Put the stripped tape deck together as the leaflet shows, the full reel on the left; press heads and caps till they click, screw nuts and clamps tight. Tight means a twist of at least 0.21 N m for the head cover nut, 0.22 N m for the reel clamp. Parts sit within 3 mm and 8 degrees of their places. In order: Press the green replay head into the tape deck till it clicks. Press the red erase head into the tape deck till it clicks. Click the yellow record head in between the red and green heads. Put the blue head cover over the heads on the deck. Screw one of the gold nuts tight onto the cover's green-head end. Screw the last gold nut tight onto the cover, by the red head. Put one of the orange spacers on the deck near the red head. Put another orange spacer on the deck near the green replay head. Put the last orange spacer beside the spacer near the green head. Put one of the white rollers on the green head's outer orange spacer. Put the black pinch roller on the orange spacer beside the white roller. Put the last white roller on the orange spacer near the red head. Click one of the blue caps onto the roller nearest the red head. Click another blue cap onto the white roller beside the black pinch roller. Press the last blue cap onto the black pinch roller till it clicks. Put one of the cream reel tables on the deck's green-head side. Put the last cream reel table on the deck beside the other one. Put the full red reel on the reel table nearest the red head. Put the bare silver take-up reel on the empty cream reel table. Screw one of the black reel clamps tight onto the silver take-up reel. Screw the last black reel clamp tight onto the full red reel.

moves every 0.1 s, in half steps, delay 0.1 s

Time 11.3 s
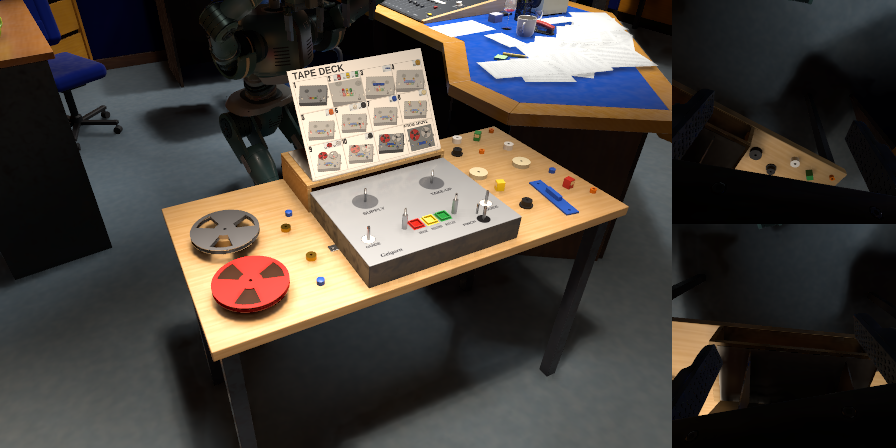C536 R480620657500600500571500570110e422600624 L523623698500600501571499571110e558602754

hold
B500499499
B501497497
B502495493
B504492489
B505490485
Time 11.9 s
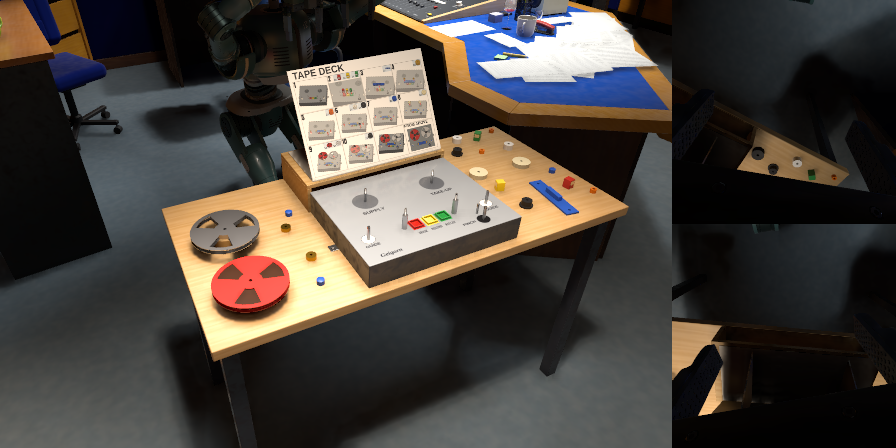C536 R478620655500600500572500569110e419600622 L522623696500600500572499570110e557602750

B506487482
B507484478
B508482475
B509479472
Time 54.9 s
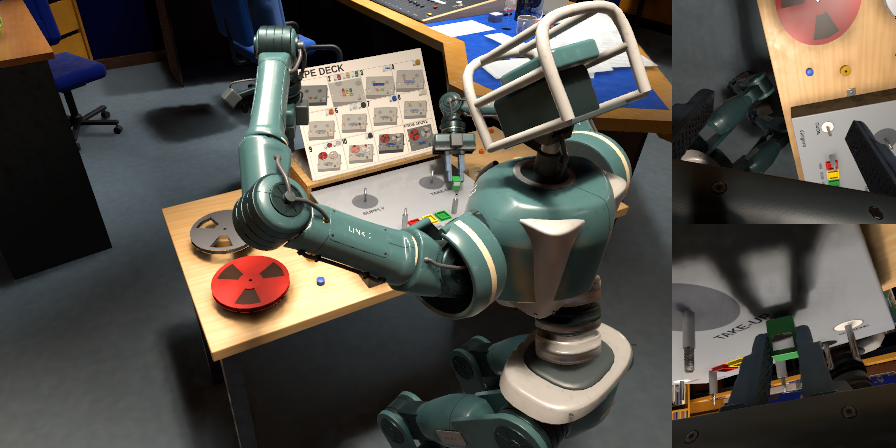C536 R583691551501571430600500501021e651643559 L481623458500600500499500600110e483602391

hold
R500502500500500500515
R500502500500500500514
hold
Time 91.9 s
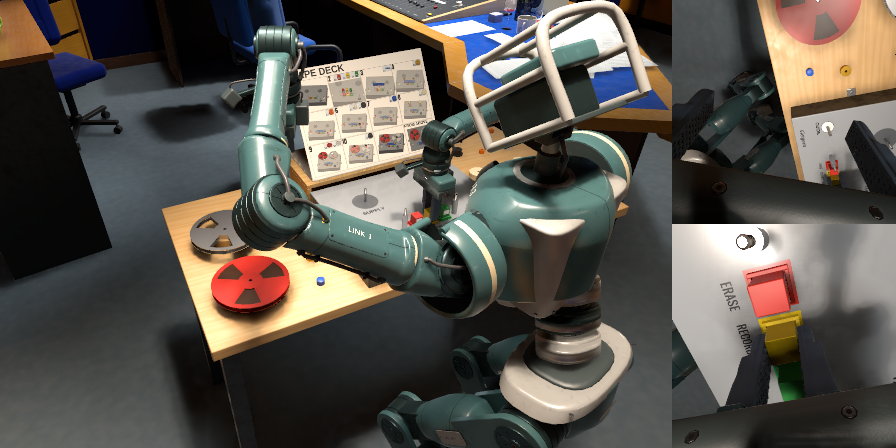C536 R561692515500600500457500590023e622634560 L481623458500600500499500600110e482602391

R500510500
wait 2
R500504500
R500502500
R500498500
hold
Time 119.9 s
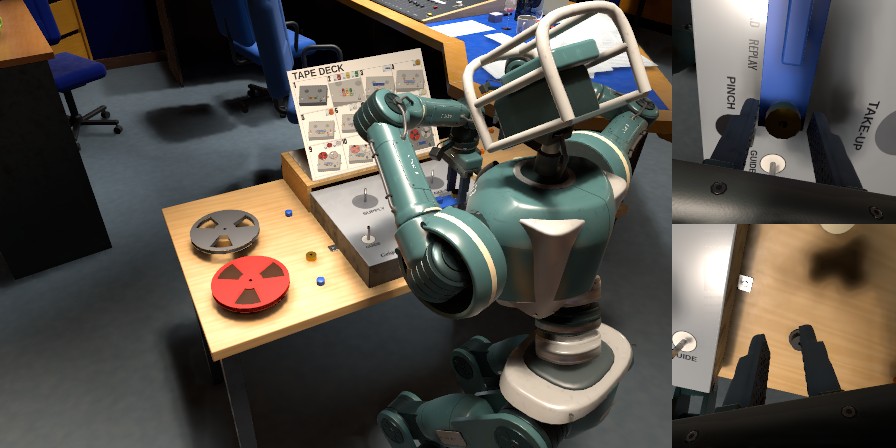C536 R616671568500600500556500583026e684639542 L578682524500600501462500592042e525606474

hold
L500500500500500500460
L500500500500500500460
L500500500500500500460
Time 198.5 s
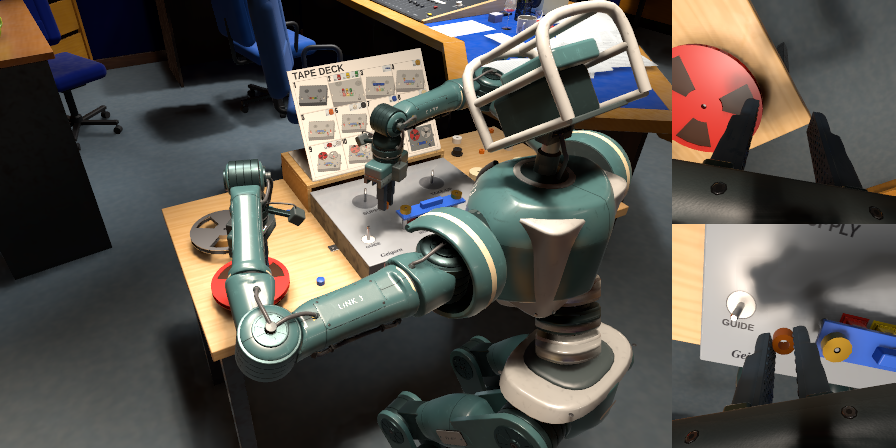C536 R527677501501600501562499579017e589622544 L465671438499600500473500404041e480640368

R458526472499500502500
R480530487
R493520497
hold
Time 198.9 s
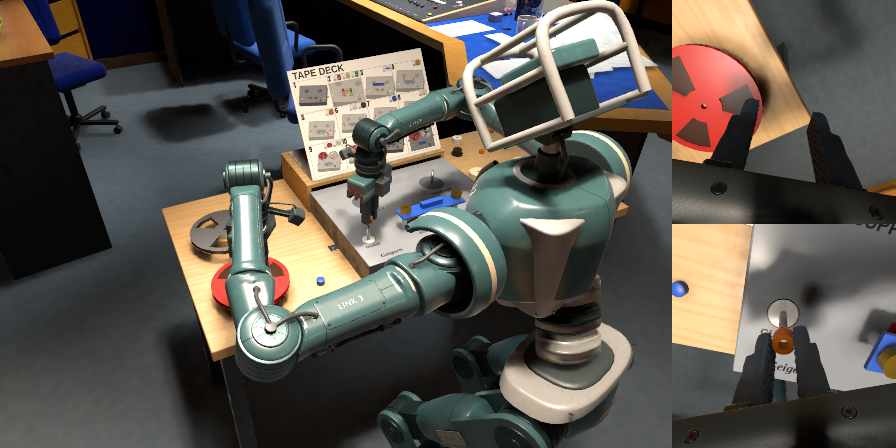C536 R521682496500600501562500579017e583625540 L465671438499600500473500404041e480640368

hold
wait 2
R502508501
R502516501
R502520501
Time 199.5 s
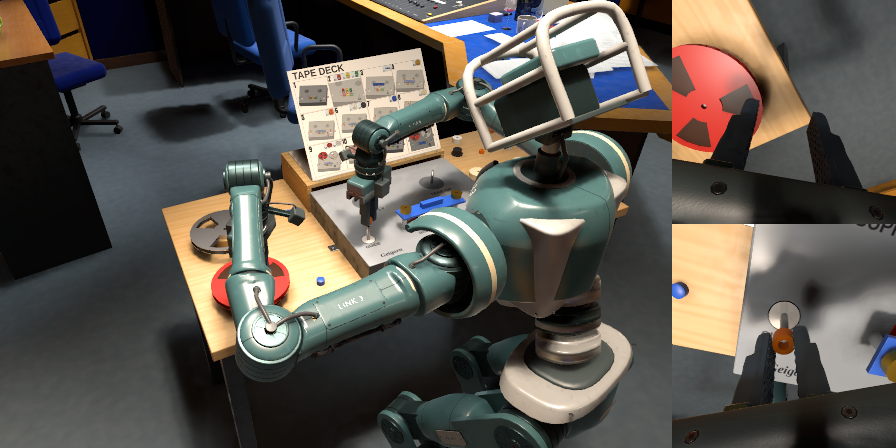C536 R522683497500600501562500579017e583625540 L465671438499600500473500404041e480640368

R501518498
hold
R500504500
hold
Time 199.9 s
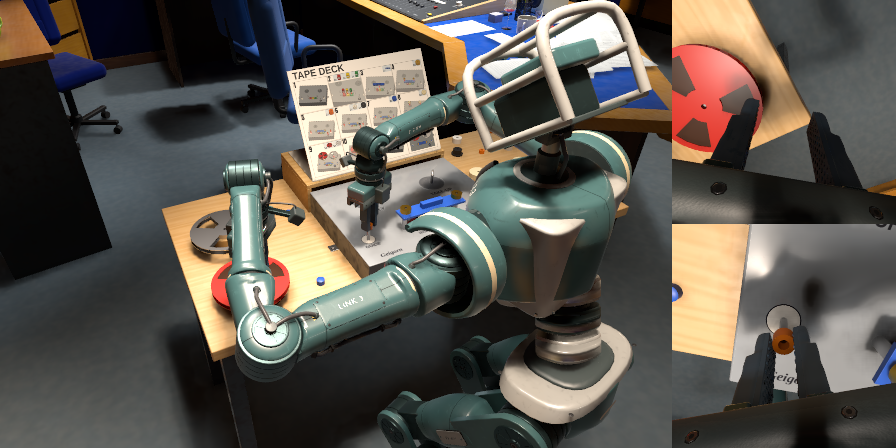C536 R522686496500600501562500579017e583627540 L465671438499600500473500404041e480640368

hold
R500510500
R500522500
R500530500
R500532500
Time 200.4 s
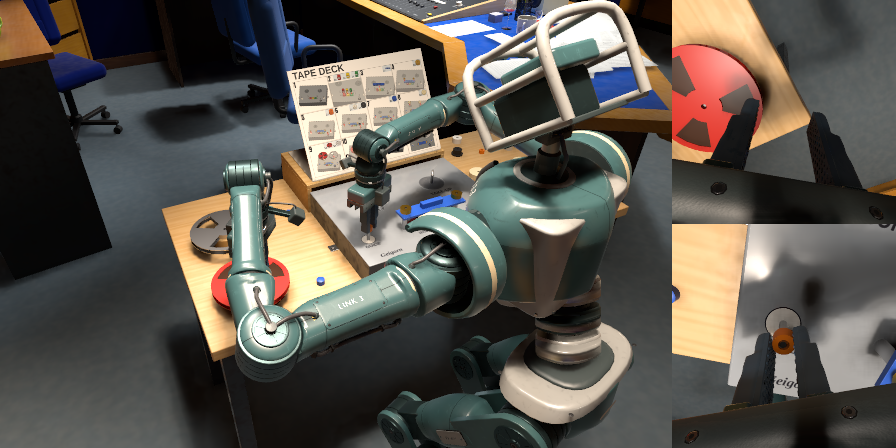C536 R522689497500600501562500579017e582628541 L465671438499600500473500404041e480640368

R500528500
R500520500
R500510500
hold
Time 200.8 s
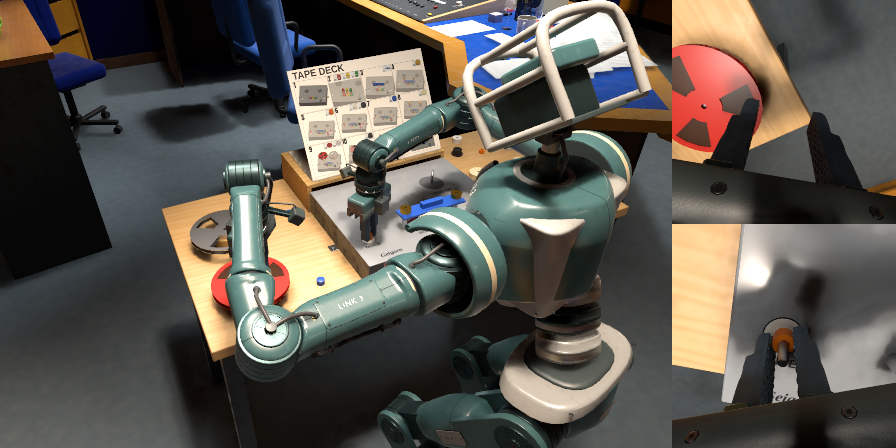C536 R522694497500600501561500579017e582631541 L465671438499600500473500404041e480640368

hold
R500502500500500500514
R500502500500500500513
hold
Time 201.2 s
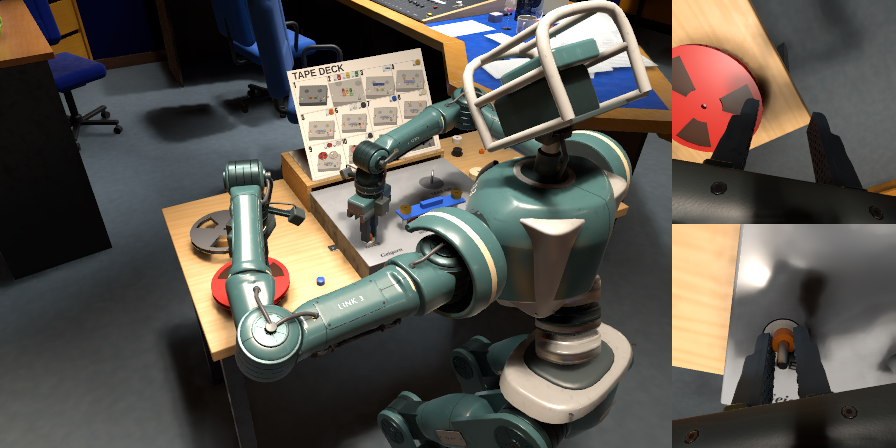C536 R522694497500600501561500579025e582631541 L465671438499600500473500404041e480640368

hold
hold
hold
R500482500500500500506
R500462500
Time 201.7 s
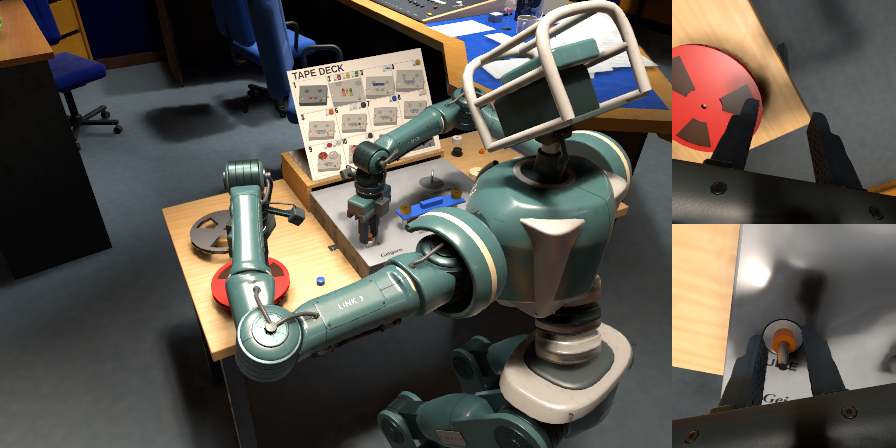C536 R522693497500600501561500579033e582630541 L465671438499600500473500404041e480640368

R505440504
R514430513
R536436527
R557450543
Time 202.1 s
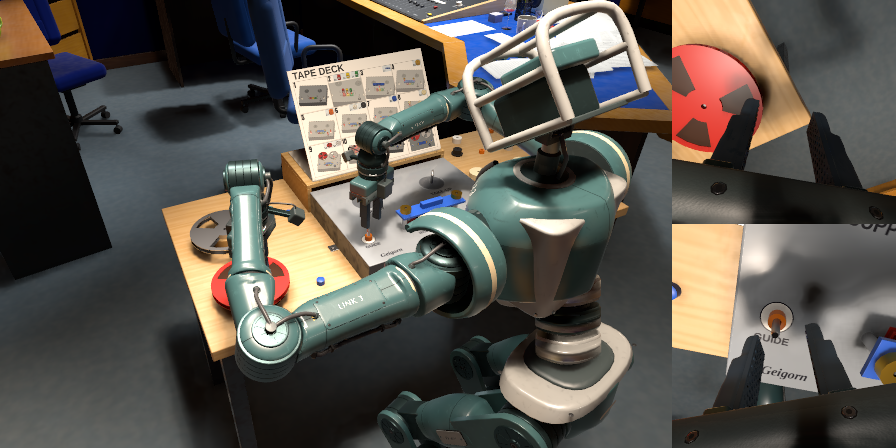C536 R525680499500600501562500579036e587624543 L465671438499600500473500404041e480640368

R574468559
R583484565e591488547
R586494567
R586498567501502498500
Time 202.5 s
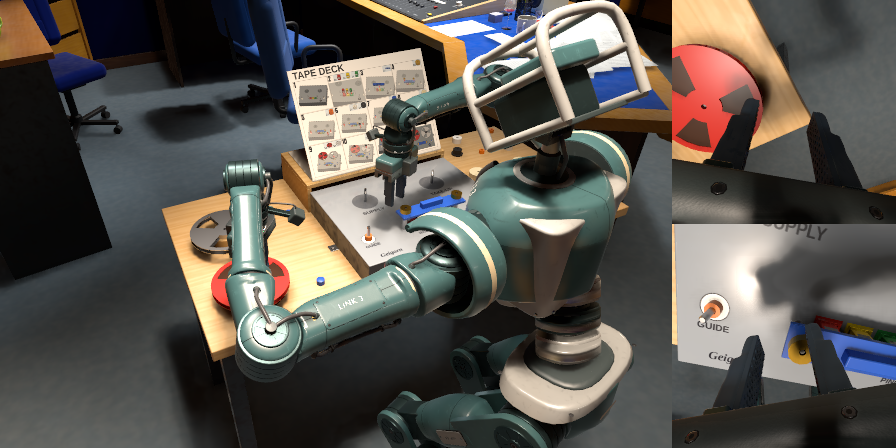C536 R542675513499600501562500579036e606621553 L465671438500600500473500404041e480640368

R586500567
R588500568
R588502568
R586504567
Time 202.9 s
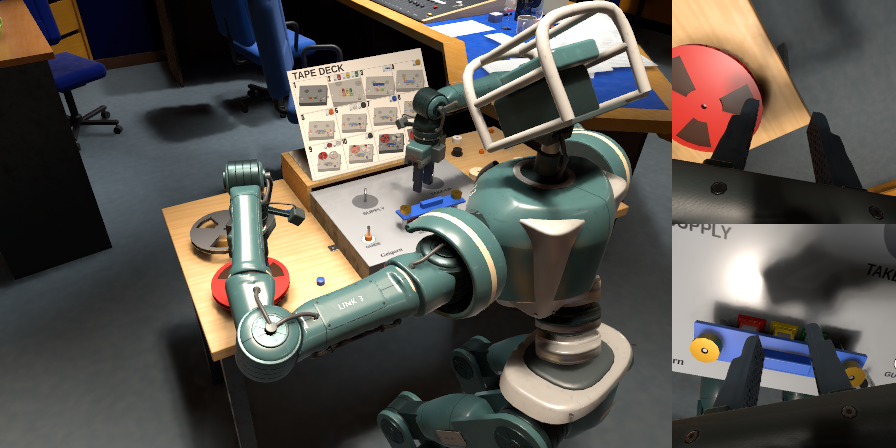C536 R560675527500600501562500578036e629624559 L465671438500600501473500404041e480640368

R585506569
R585506569
R586508567498502499500
R586508567e600522477
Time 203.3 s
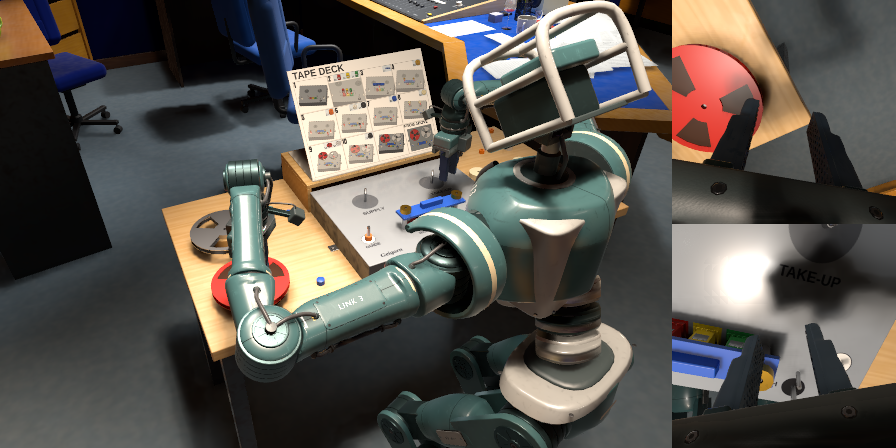C536 R578677541500600500563500578036e652630558 L465671438500600501473500404041e480640368

R586506567e594516470
R586506567
R586506567
R588508568501502498500
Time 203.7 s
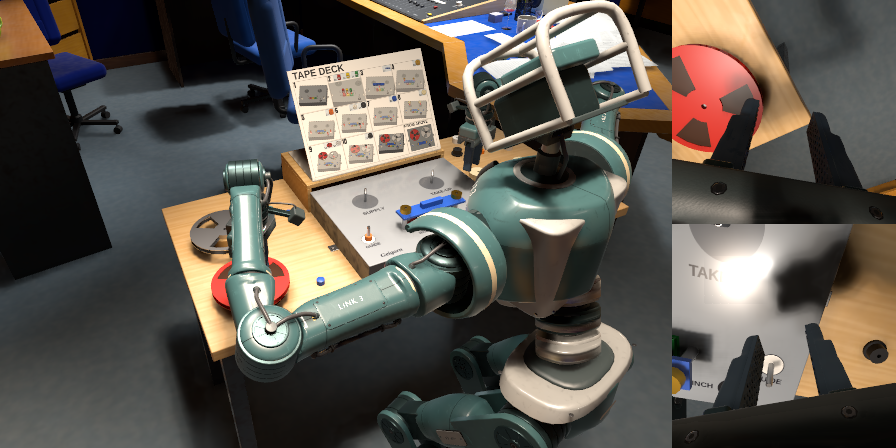C536 R597678556500600500563501578036e671635551 L465671438499600501473500404041e480640368

R586508567
R584506566
R584506568
R585506569
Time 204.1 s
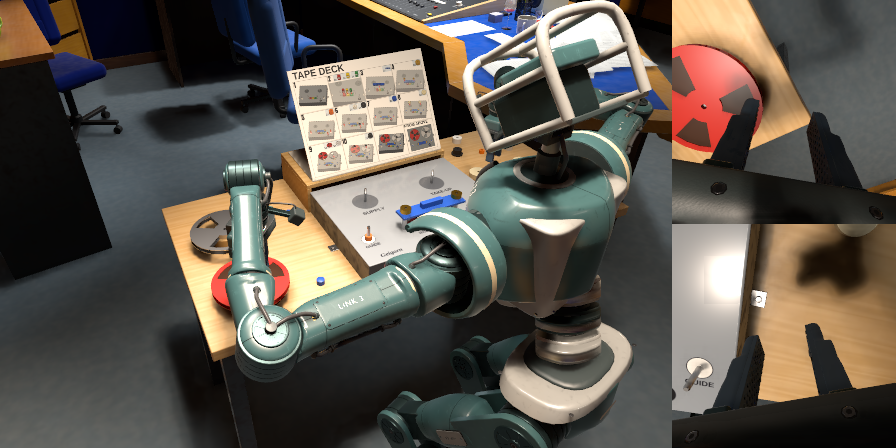C536 R615680570500600500563500577036e684639542 L465671438499600500473500404041e480640368

R586508567
R586508567
R586506567
R586506567
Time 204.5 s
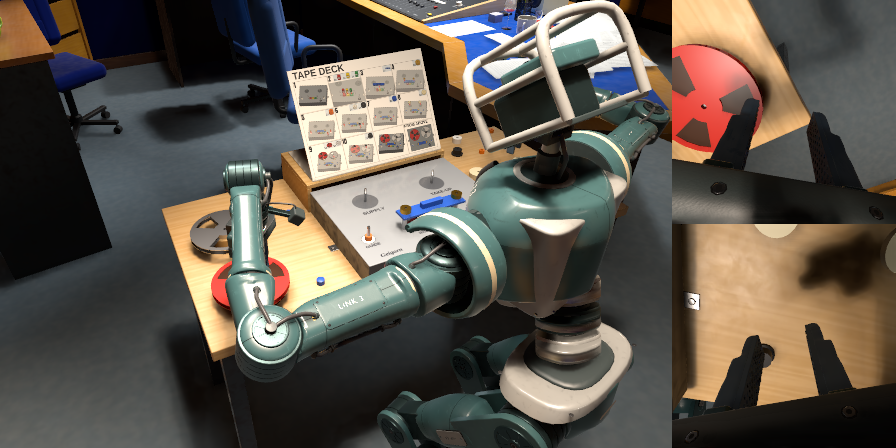C536 R633681584500600500563500577036e690641537 L465671438499600500473500404041e480640368

R586508567501502498500
R584508566
R584506568
R584506568
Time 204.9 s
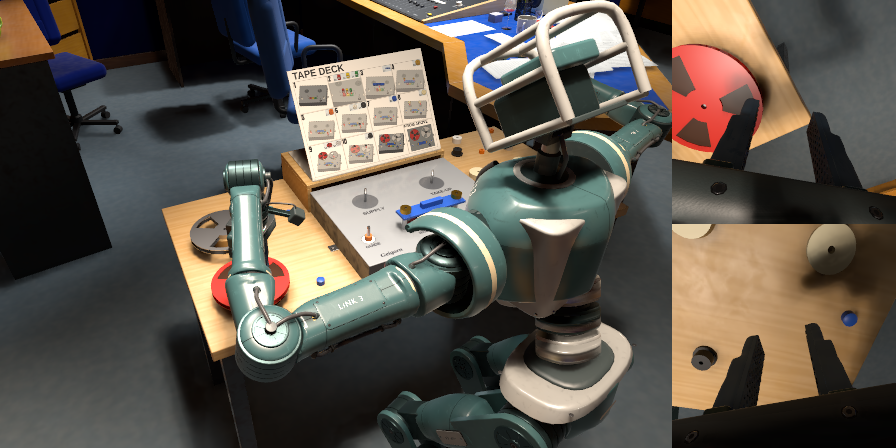C536 R652683599501600499564500577036e691642536 L465671438499600500473500404041e480640368

R584506568
R584508568
R580508566
R573506561502502501500
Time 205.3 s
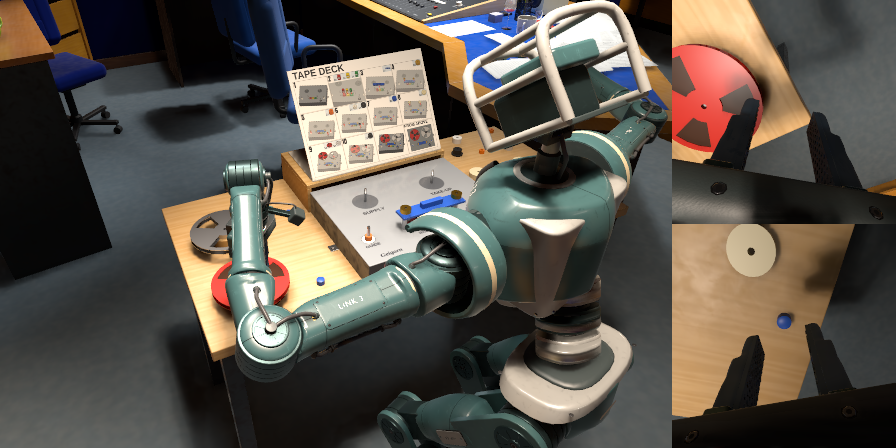C536 R670684613501600499564500577036e686641540 L465671438499600500473500404041e480640368

R557504549e465486530 Le500502500
R539502535
R518500519
hold
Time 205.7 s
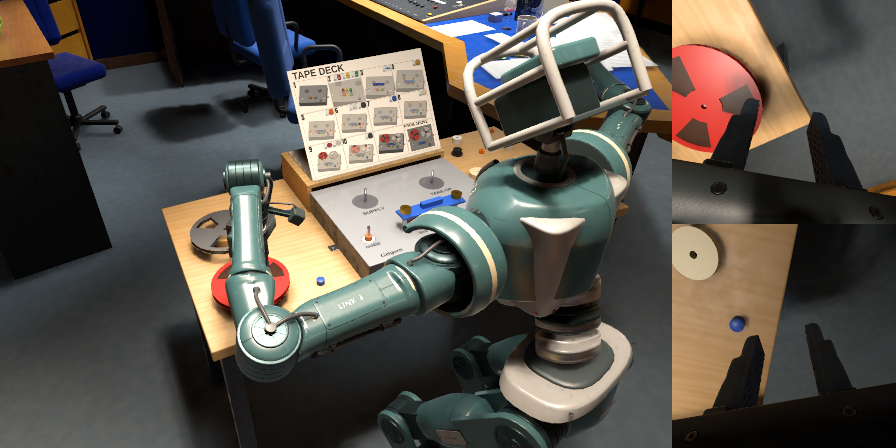C536 R679685620500600500565500576036e680639545 L465671438499600500473500404041e480640368

hold
hold
hold
hold
B499499501
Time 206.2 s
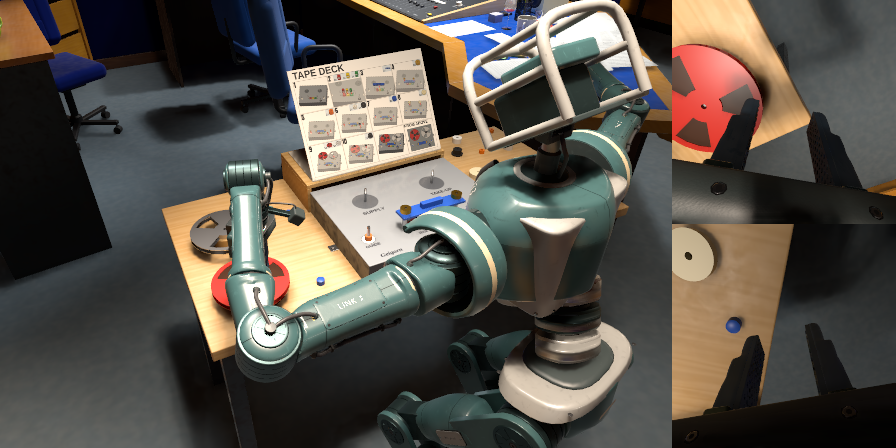C536 R679685620501600500565500576036e680639545 L465671438499600500473500404041e480640368

B498496505
B496491510
B494486515
B492481520
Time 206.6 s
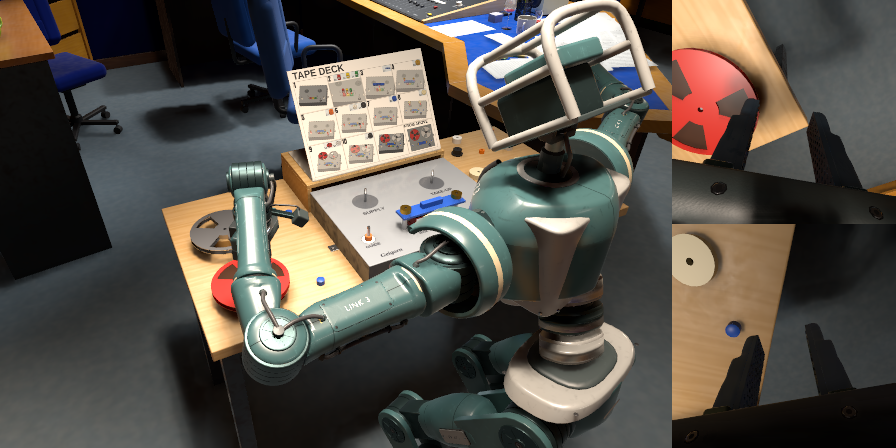C536 R677685624501600500562499578036e681639548 L470671435499600500477500403041e485640366

B491477525
B489474529
B488471532
B486468535
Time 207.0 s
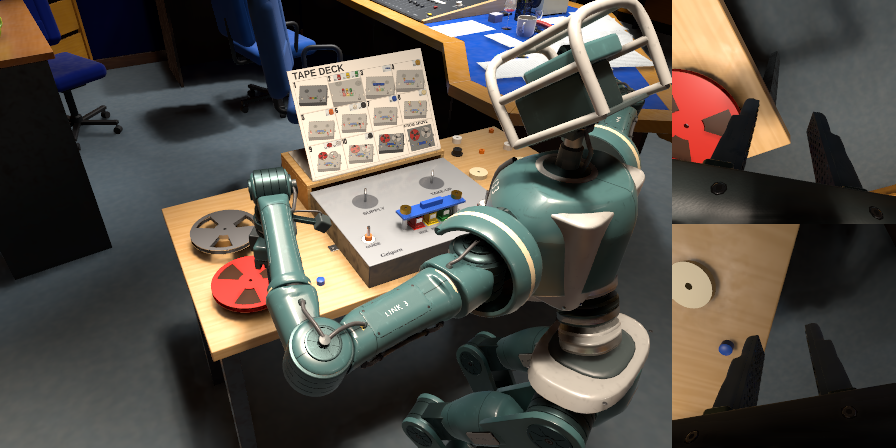C536 R673685633501600500556499583036e682639559 L480671428499600500484500401041e503640361

B486465538
B485463541
B485461543
B484461543
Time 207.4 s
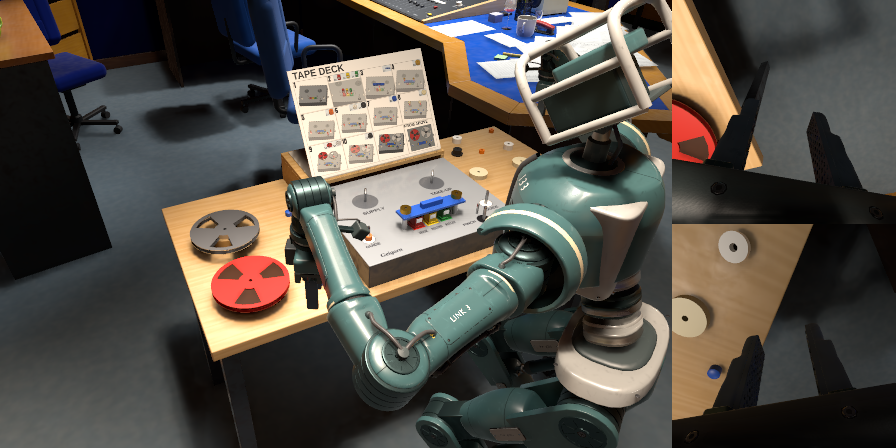C536 R665685646500600500546499589036e683639574 L498671420499600500496500400041e528640356

B484461543
B484461542
B485462541
B485464540
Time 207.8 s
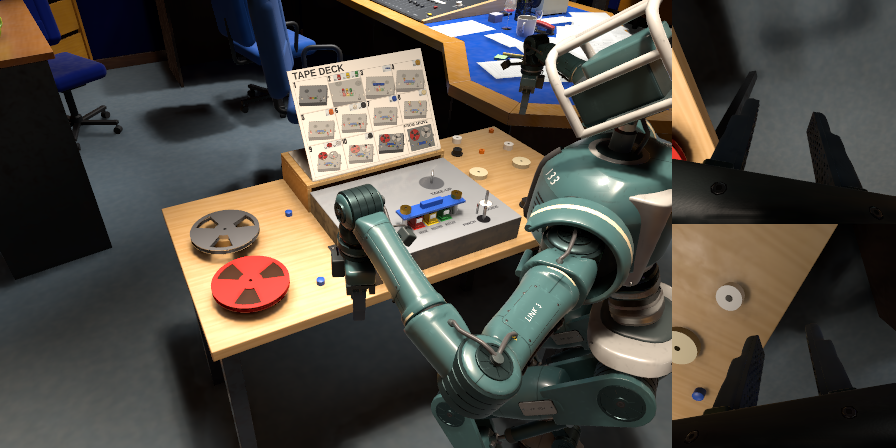C536 R655685659500600500535500594036e682639589 L518671414499600500508500400041e556640354

B486466538
B487469534
B488472530
B490476527
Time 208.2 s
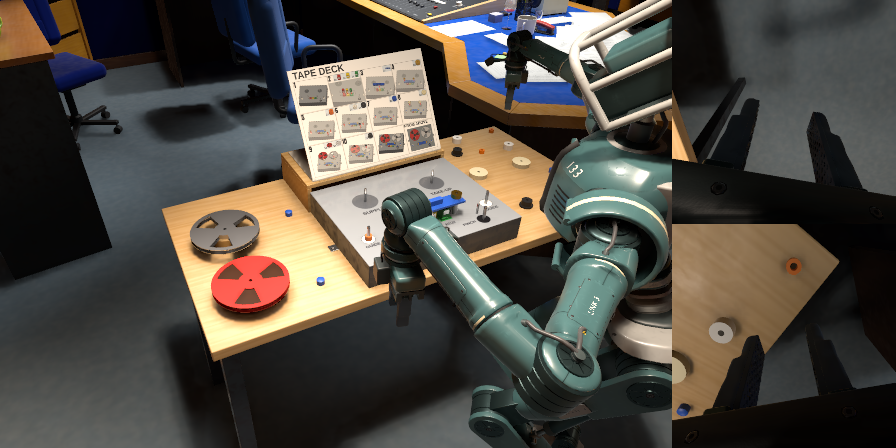C536 R646685669500600500525500597036e680639602 L534671411499600500519500402041e578640355

B492480523
B493484518
B495488513
B497493508
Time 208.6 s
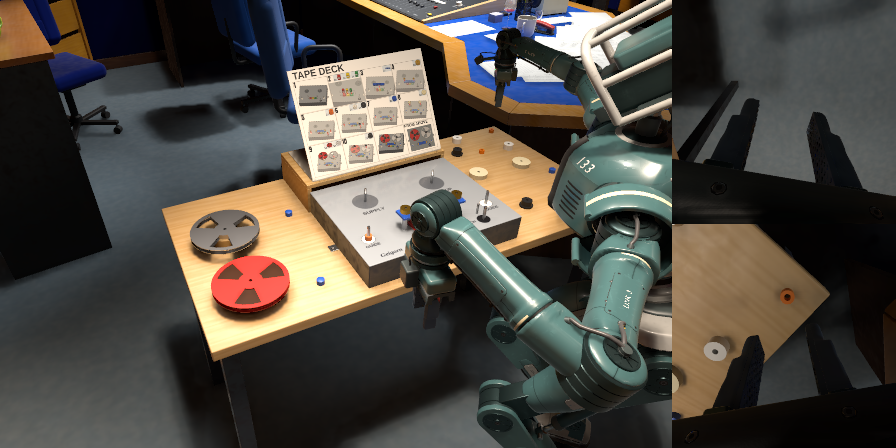C536 R640685673500600500519500598036e678639609 L543671409499600500524500403041e590640356

hold
hold
hold
hold
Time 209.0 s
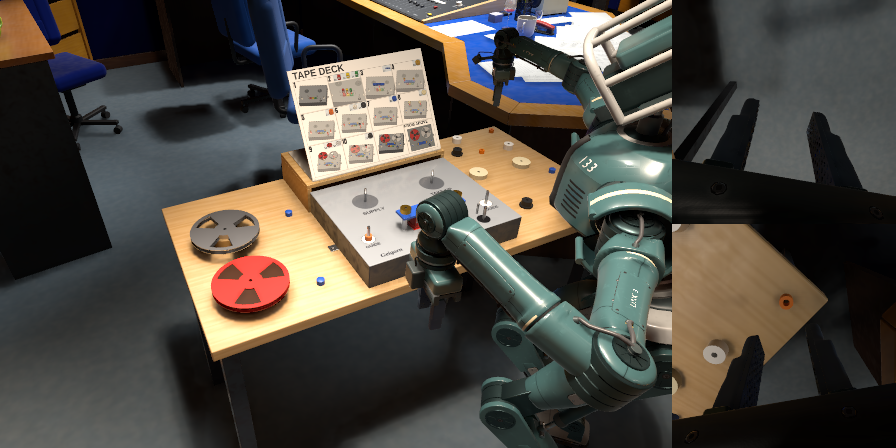C536 R639685674500600500519499598036e677639609 L544671409499600500525500403041e591640356

R505514502
R511532505
R519552506500502500500
R521562507500504500500
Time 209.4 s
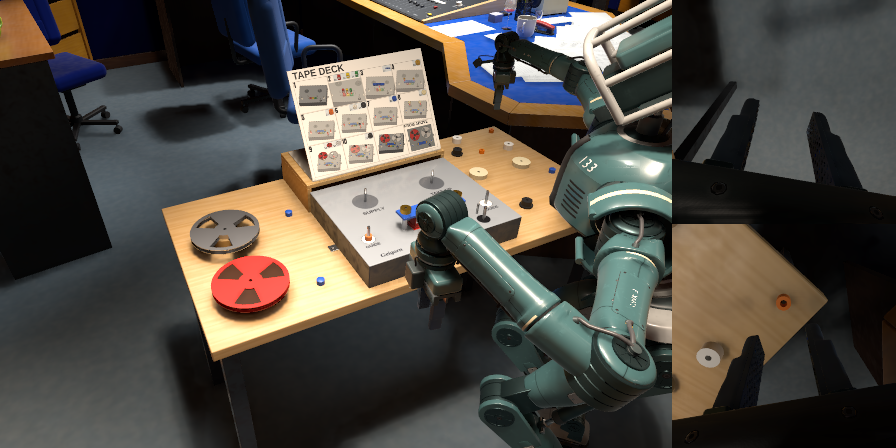C536 R641691674500600500519500598036e678640609 L544671409499600500525500403041e591640356

R516556507
R509542504
R502522501
R500508500
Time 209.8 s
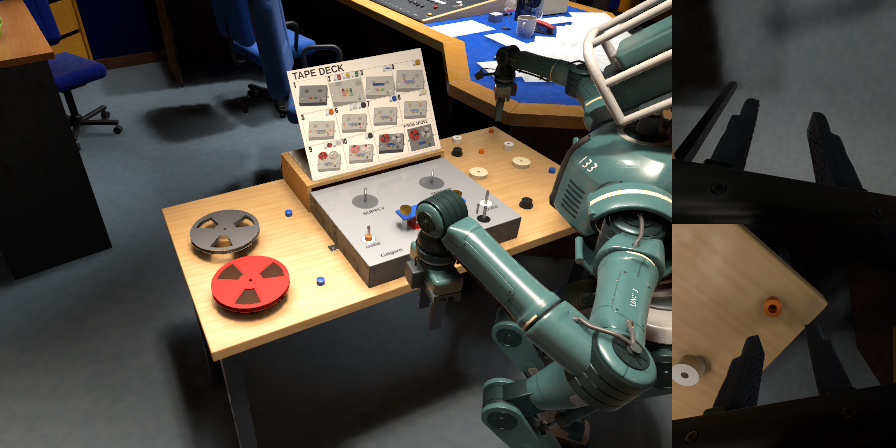C536 R644700675501600500520500598036e679642609 L544671409499600500525500403041e591640356

hold
hold
R495510498
R488522497
R483536494
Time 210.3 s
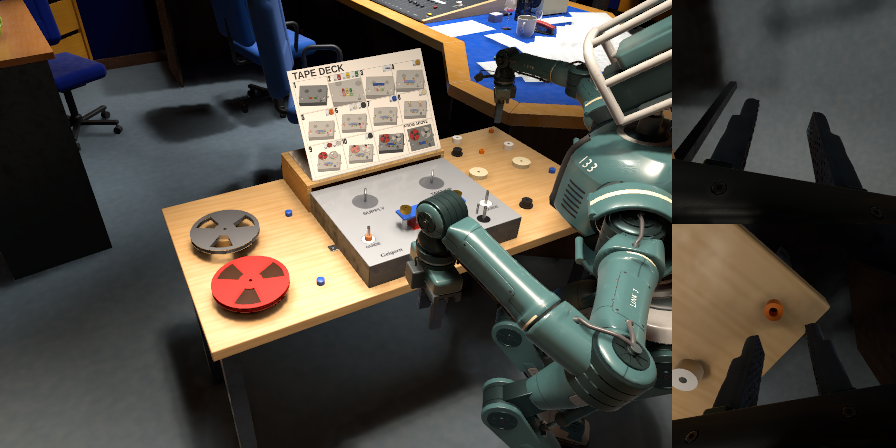C536 R642703675500600500520500598036e679642609 L544671409499600500525500403041e591640356

R481544494
R486540496
R496530500
R500516500
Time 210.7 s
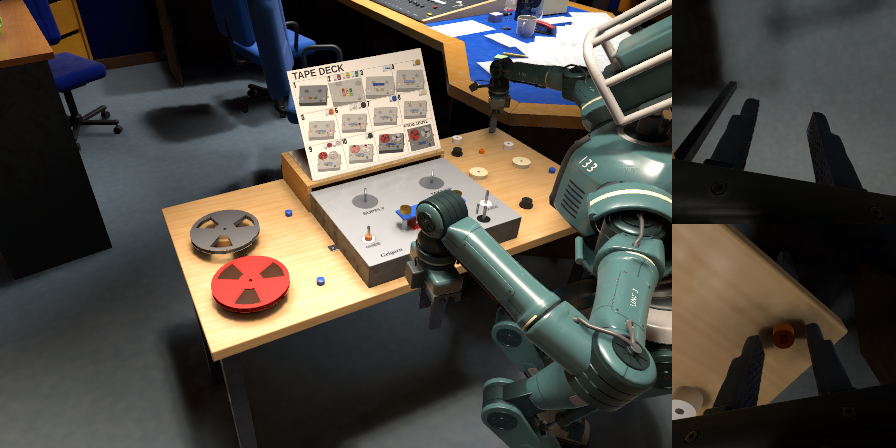C536 R640711674501600500520500598036e676644609 L544671409499600500525500403041e591640356

R500506500
hold
hold
R500500500500500500464
hold
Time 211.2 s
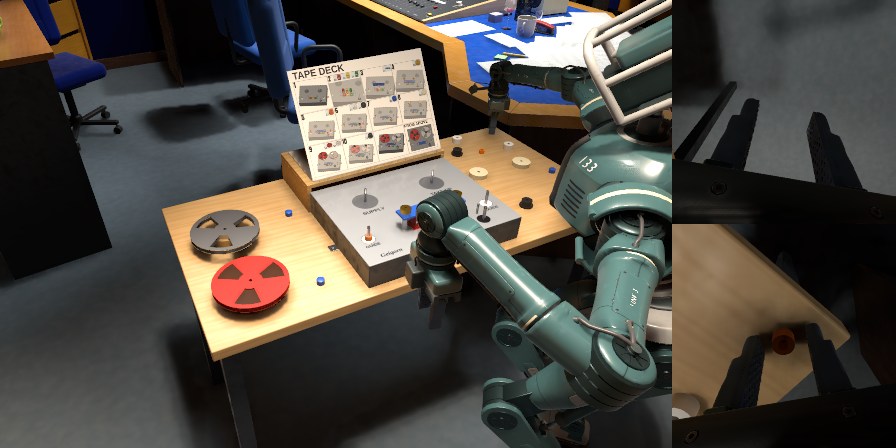C536 R640712674500600500520500598032e676644609 L544671409499600500525500403041e591640356

hold
hold
hold
hold
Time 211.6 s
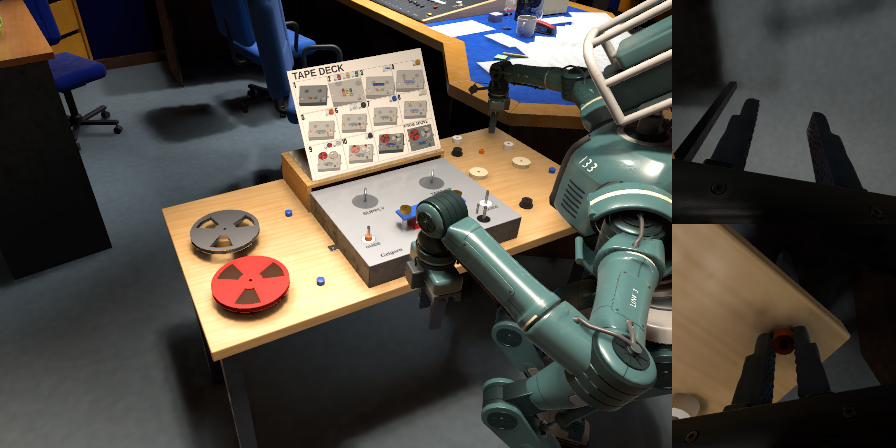C536 R640712674500600500520500598016e676644609 L544671409499600500525500403041e591640356

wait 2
R498484495
R495468487
R490464463
R484472438
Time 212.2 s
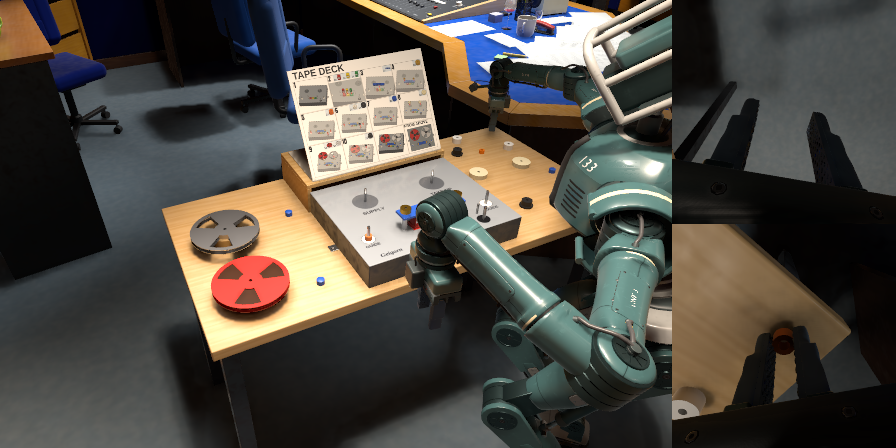C536 R639707672500600501520499598016e681643609 L544671409499600500525500403041e591640356

R477476415
R472478402
R470480395
R470480395
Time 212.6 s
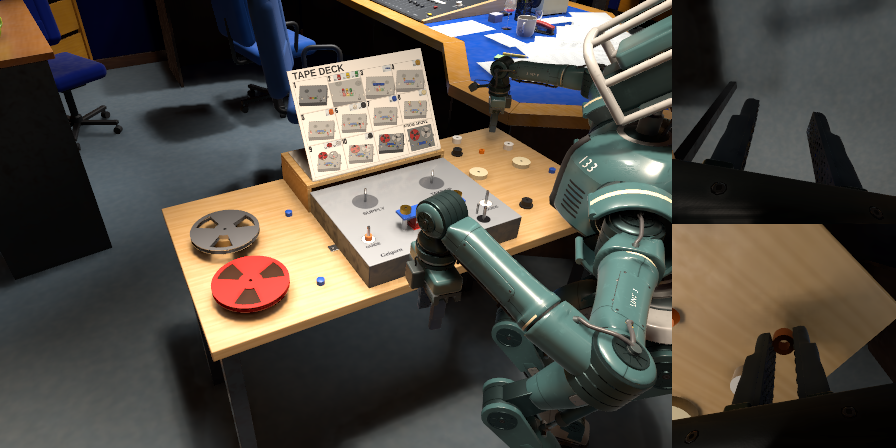C536 R634702654500600501520499598016e693642605 L544671409499600500525500403041e591640356

R472480396498498499500
R470480395
R470480395e511504496
R470480395e503506499
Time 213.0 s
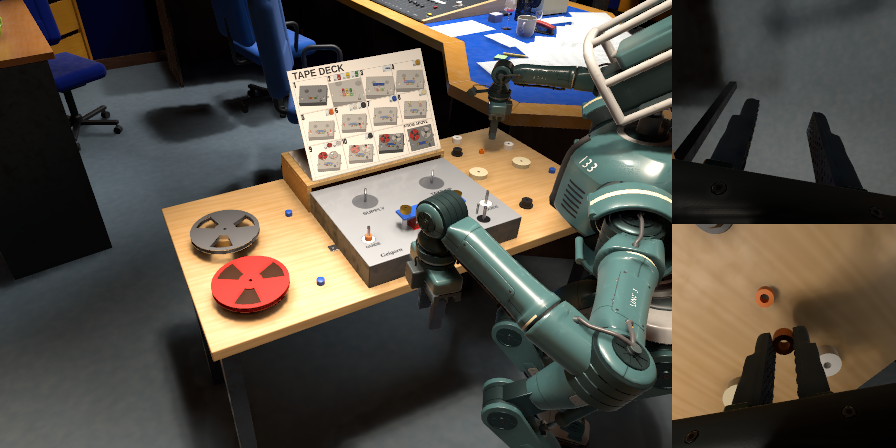C536 R628698632500600501519499598016e698642603 L544671409499600500525500403041e591640356

R470478395e497502501
R468478394e487498505
R469480392e479498508
R468480394
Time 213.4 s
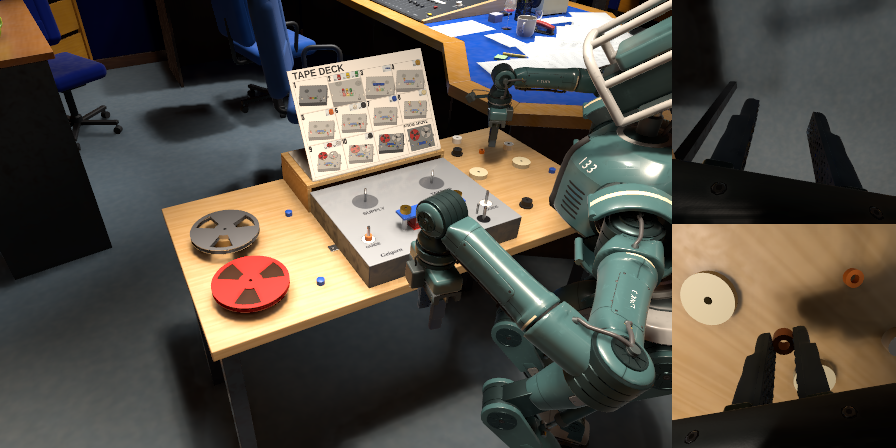C536 R622693609500600501519499598016e696642604 L544671409499600500525500403041e591641356

R469480397
R470480395
R470480395498498499500
R470480395e429486517 Le500502500
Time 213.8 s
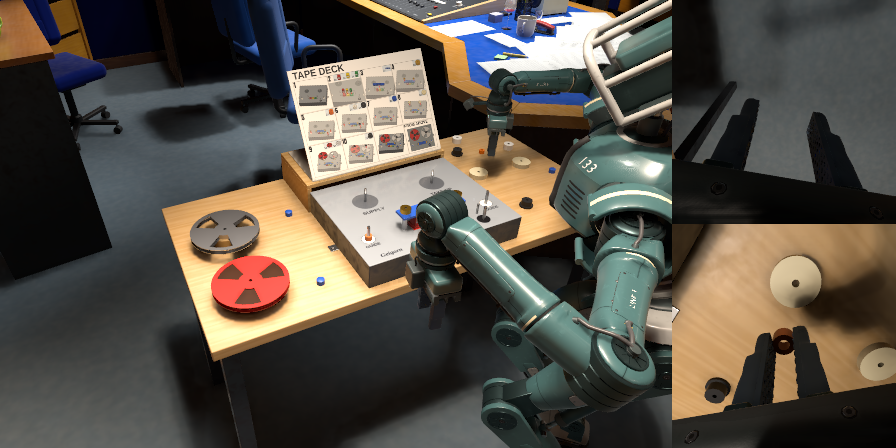C536 R615689587500600501519499598016e686641608 L544671409499600500525500403041e591641356

R469478397
R469478397499500502500
R469480397
R469480397e389476494
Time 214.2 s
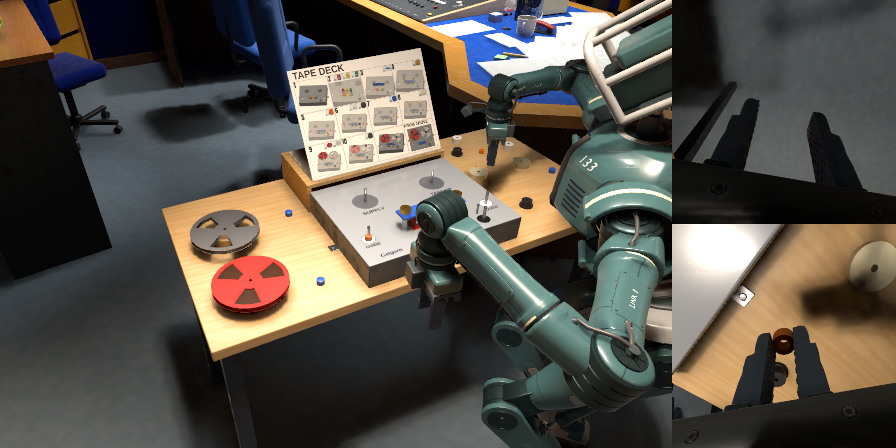C536 R609684565500600501518499598016e666638610 L544671409499600500525500403041e591641356

R470480395e384470485
R471480397
R473482409
R478490427498498499500
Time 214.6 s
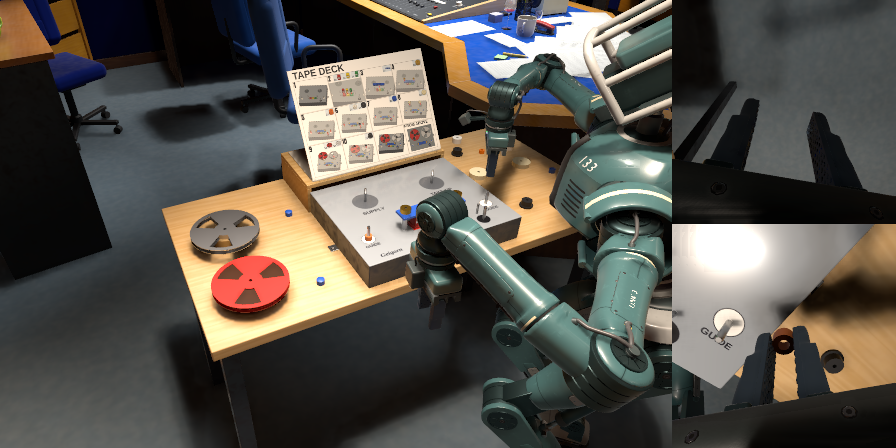C536 R602680541500600501518499598016e642632605 L544671409499600500525500403041e591641357

R486506452
R494518475
R497516492
hold
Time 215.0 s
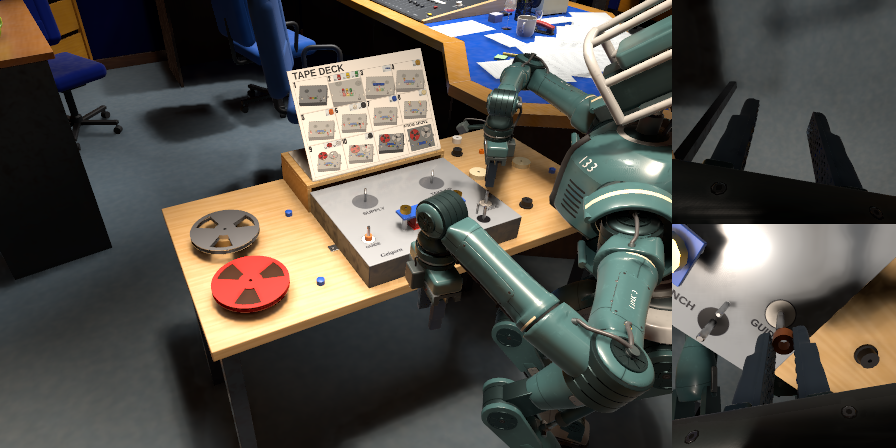C536 R601682534500600500518500598016e634632602 L544671409499600500525500403041e591641357

hold
hold
R501508498
R502518496
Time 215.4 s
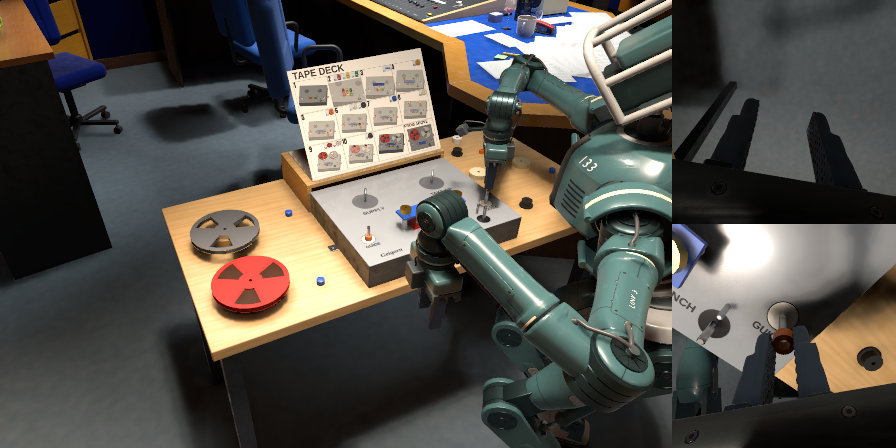C536 R601682534500600500518500598016e634632602 L544671409499600500525500403041e591641356

R501520498
R502518501
hold
R500504500
